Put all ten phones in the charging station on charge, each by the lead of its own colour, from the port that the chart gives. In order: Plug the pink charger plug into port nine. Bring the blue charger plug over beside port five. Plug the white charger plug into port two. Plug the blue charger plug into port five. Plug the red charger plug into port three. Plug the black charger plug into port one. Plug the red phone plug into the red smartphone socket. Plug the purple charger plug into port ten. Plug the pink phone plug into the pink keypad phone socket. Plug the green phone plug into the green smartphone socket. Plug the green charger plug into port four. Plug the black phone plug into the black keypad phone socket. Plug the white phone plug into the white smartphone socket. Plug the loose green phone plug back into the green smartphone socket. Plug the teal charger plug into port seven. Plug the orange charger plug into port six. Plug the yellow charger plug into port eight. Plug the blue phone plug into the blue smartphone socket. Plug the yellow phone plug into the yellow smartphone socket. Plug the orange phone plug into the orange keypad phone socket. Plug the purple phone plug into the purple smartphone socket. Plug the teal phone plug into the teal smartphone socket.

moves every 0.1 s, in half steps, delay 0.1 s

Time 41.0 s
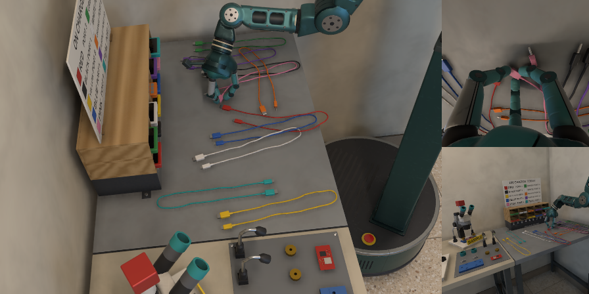C552 R483766503495600492549509587017t500482653i514508654m485508653e560706516

R502484501i495497497m506496497
R500474500t500501499i496498498
R498476499
R501488498
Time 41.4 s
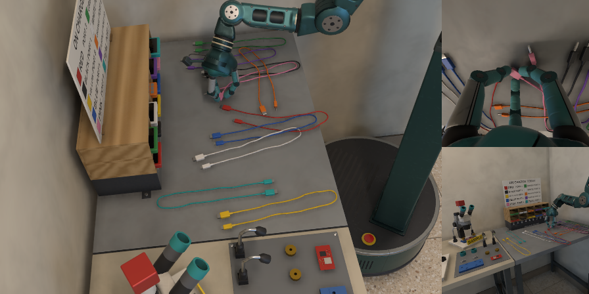C552 R484762503495600492549509587017t500482653i514508654m486508653e561706516

hold
R500500500
hold
hold
hold
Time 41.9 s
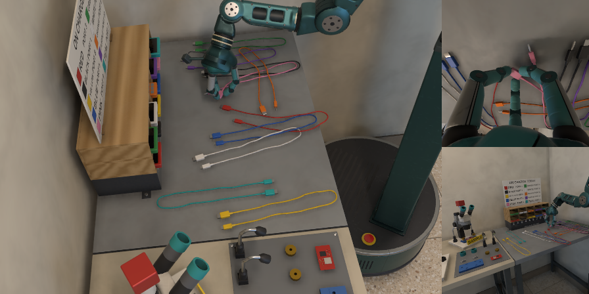C552 R484761503495600492549509587017t500483653i514508654m486508653e561706516

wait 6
R500502500e500490500
Re500480500
Re498474499
Re498470499
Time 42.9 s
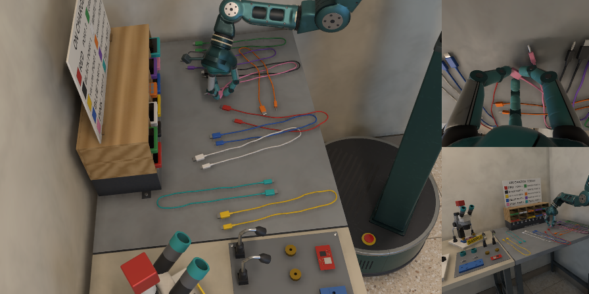C552 R484761503496600492549509587017t500483653i514508654m486508653e560703516

Re498464499
Re496458501
Re494456500
Re492454500
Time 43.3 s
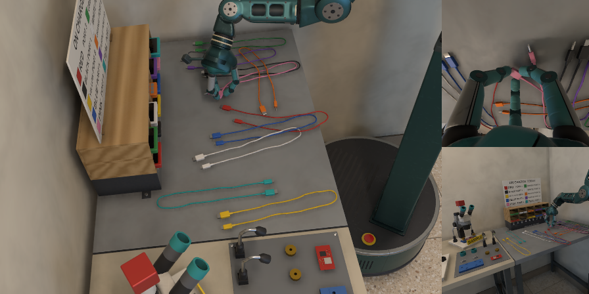C552 R484761503496600492549509587017t500483653i514508654m486508653e559694516

Re489454501
Re489454501
R500500500e487458501
Re487462501
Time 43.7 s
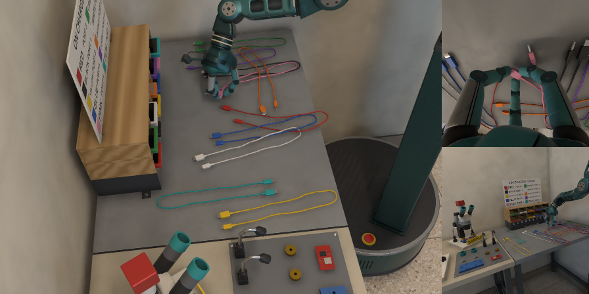C552 R484761503495600492549509587017t500483653i514508654m486508653e557684516

R500498500e489468501
Re491474502
R500498500
hold
